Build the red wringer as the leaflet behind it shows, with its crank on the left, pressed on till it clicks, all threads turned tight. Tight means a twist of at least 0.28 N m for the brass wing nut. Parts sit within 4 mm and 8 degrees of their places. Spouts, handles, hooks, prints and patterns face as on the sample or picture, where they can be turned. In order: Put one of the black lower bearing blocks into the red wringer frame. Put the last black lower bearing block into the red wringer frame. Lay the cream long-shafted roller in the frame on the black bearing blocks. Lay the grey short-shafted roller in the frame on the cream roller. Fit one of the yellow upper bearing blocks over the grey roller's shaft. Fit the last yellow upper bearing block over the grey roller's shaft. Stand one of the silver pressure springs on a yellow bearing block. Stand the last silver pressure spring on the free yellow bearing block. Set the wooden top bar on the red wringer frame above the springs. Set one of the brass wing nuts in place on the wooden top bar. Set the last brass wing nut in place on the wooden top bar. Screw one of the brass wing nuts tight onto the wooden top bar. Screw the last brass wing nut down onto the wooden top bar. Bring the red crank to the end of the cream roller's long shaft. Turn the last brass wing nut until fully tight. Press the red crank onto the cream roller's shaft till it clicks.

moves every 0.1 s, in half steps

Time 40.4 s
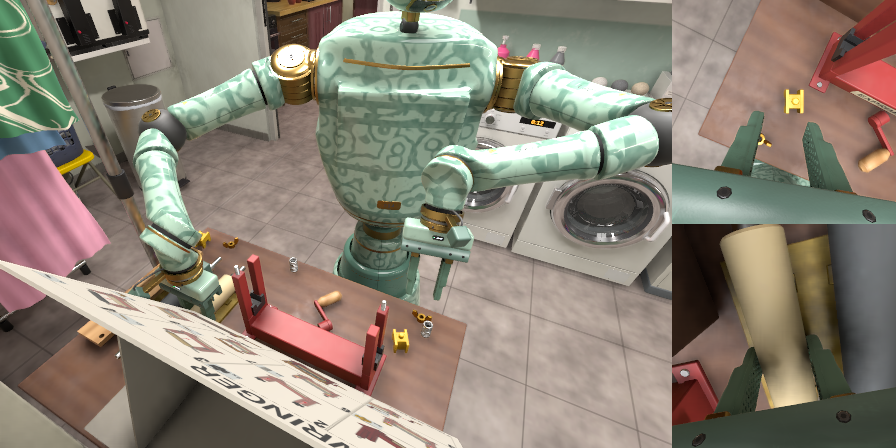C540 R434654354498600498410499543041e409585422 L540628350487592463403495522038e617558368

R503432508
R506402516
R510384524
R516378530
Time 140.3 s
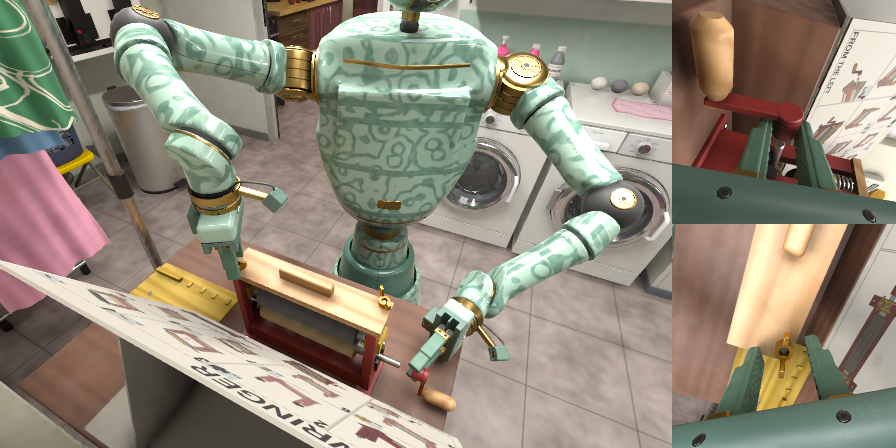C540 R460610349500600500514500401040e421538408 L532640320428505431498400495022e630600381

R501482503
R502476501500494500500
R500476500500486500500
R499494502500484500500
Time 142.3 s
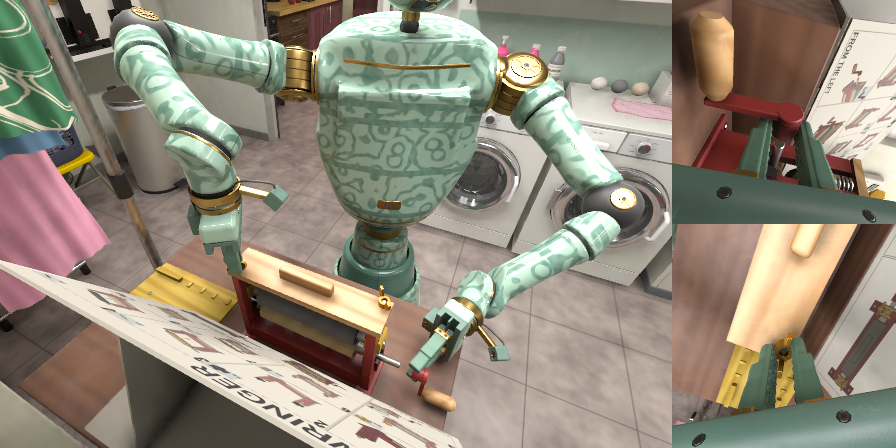C540 R460610349500600500517500401015e421539408 L532640320428505431498400495022e630600381

hold
hold
R499498502500500500525
hold
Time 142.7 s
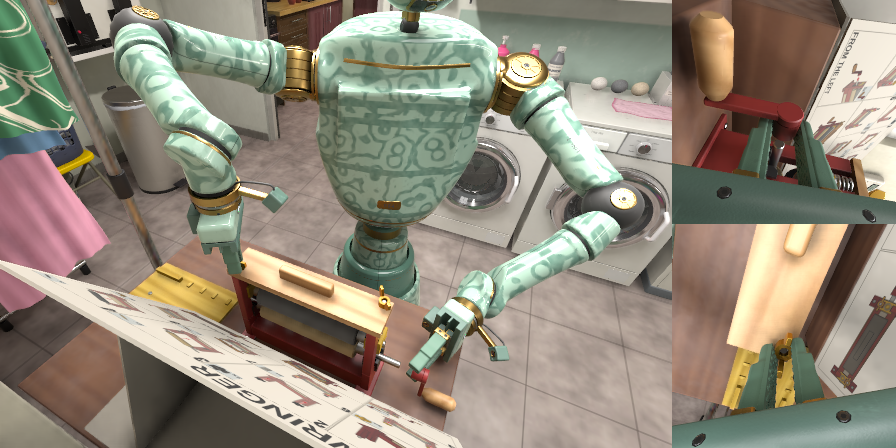C540 R460610349500600500514500401021e421538408 L532640320428505431498400495022e630600381

hold
hold
R502498501
R502492501
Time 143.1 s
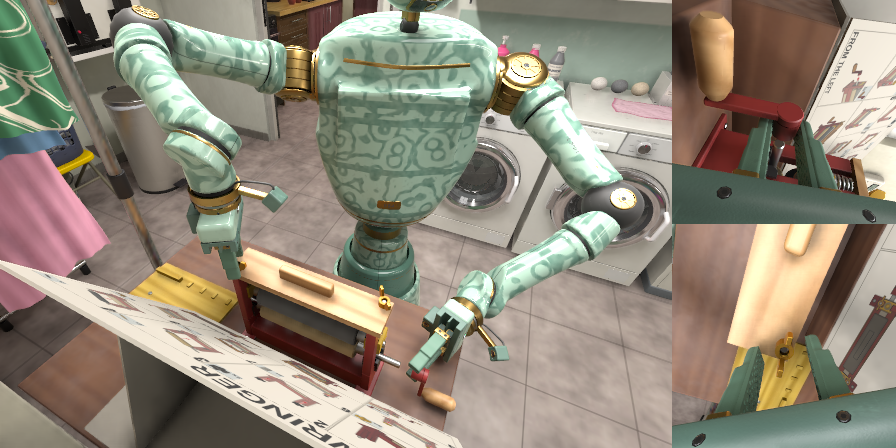C540 R460610349500600500514500401040e421538408 L532640320428505431498400495022e630600381

R502482501
R499476502500494500500
R499476502500486500500
R500494500500484500500
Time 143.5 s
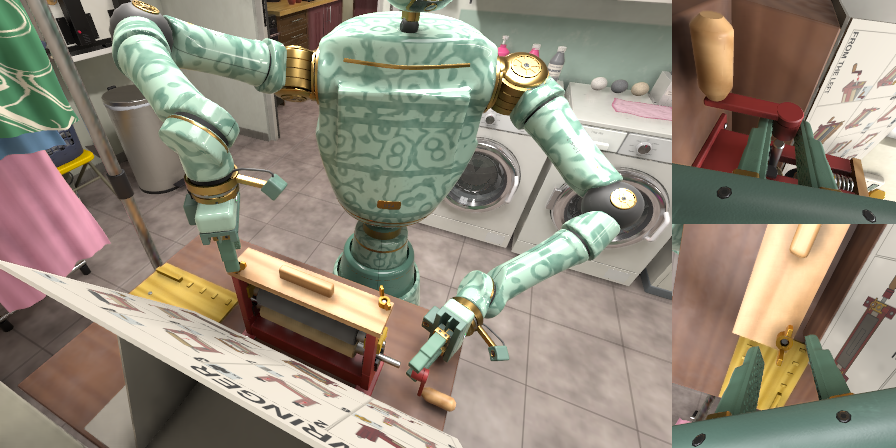C540 R460605349500600500520500402040e421537409 L532640320428505431498400495022e630600381

R502516501500486500500
R501524503500490500500
R499518502
R499510502
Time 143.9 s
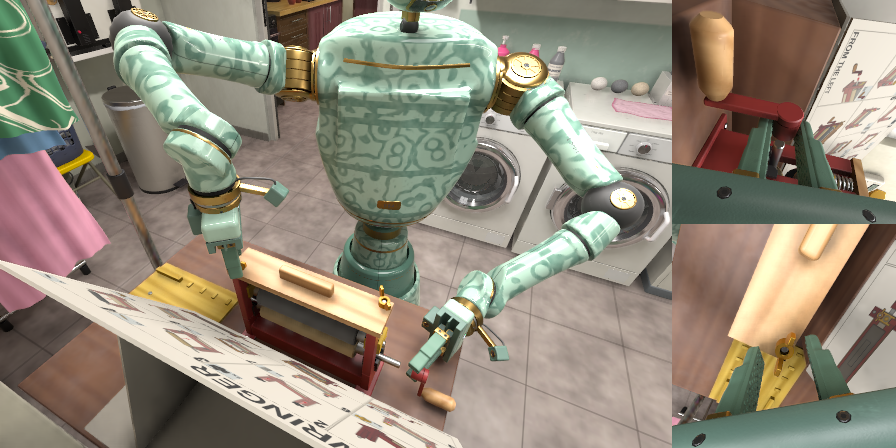C540 R460610349500600500526500403040e421539408 L532640320428505431498400495022e630600381

hold
hold
R500498500500500500460
hold
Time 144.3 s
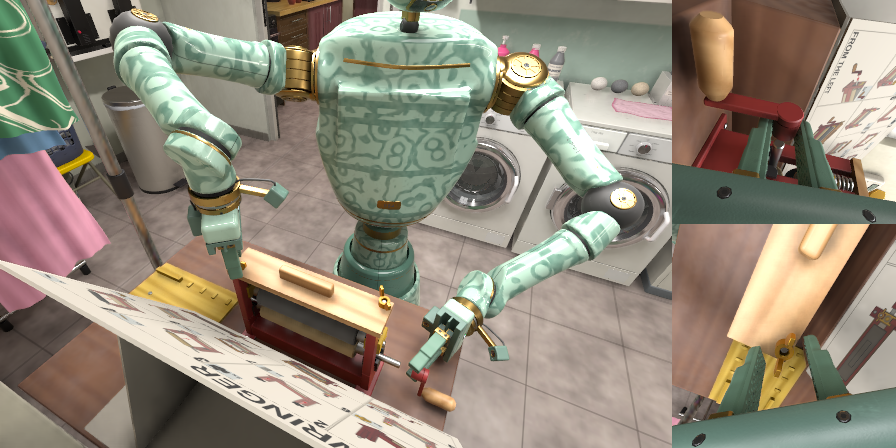C540 R460610349500600500526500403022e421539408 L532640320428505431498400495022e630600381

hold
hold
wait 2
R501500503500504500500
R501500503499514502500
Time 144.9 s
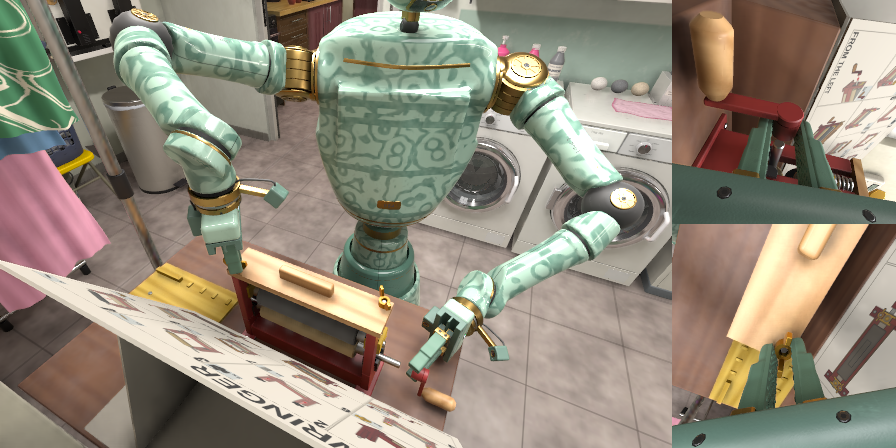C540 R460610349500600500526500403015e421539408 L532640320428505431498400495022e630600381

R501500503499524502500
R501500503500518500500
hold
hold
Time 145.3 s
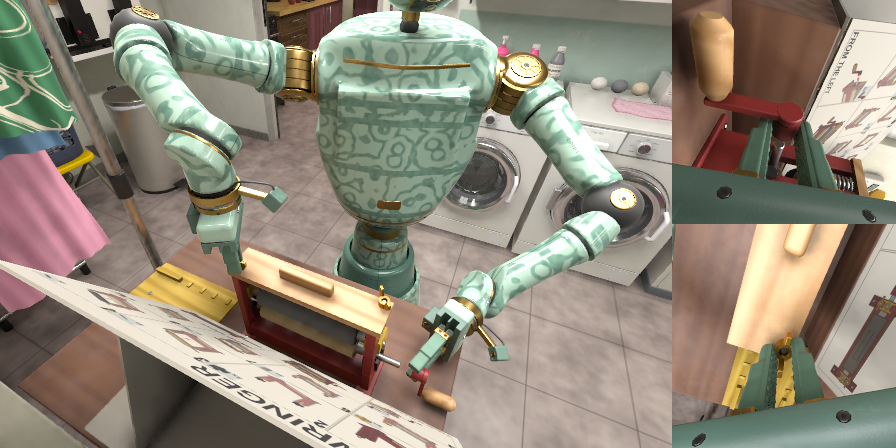C540 R460610349501600500514500401015e421539408 L532640320428505431498400495022e630600381

R499500502500500500525
hold
hold
R502498501
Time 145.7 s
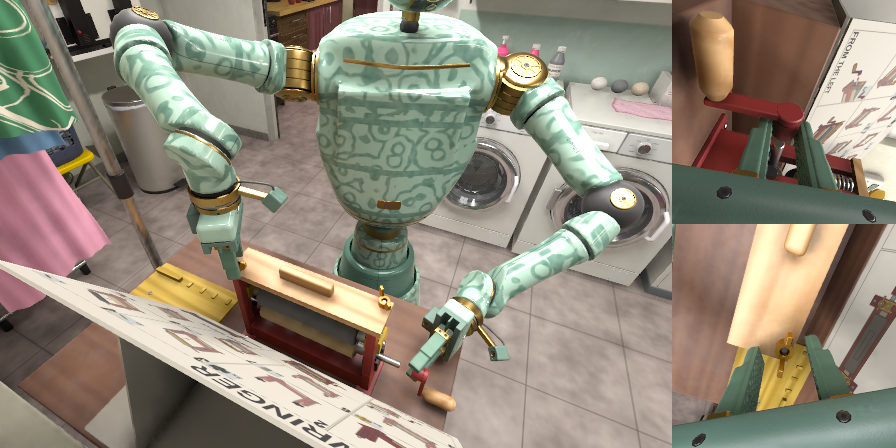C540 R460610349501600500514500401040e421539408 L532640320428505431498400495022e630600381

R502494501
R500486500
R499478502500496500500
R499474502500490500500
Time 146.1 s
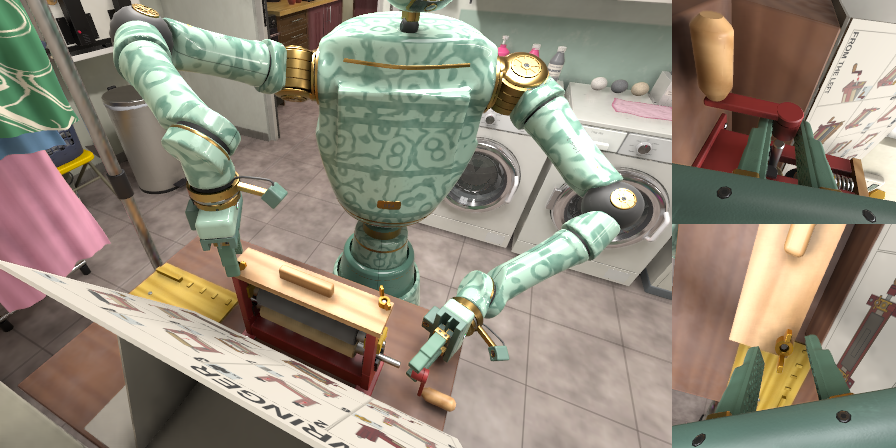C540 R460608349501600500515500401040e421538408 L532640320428505431498400495022e630600381

R500484500499486502500
R502506501500484500500
R501520503500488500500
R499522502500494500500
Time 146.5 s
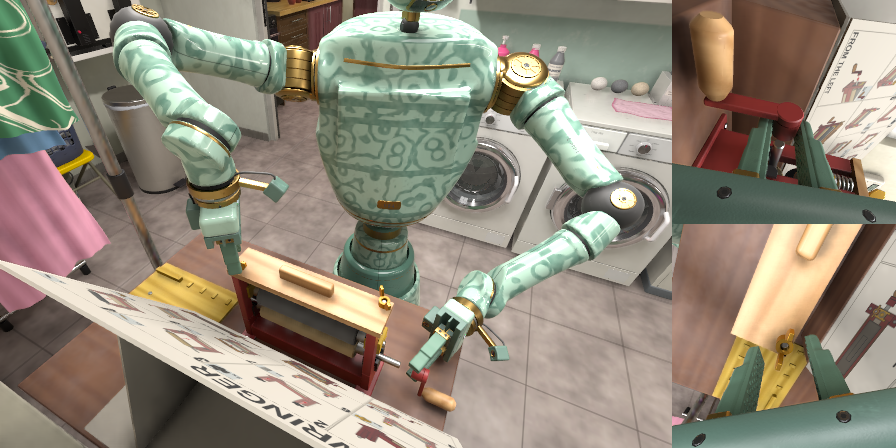C540 R460608349500600500525500403040e421538408 L532640320428505431498400495022e630600381

R499514502
R500506500
hold
hold
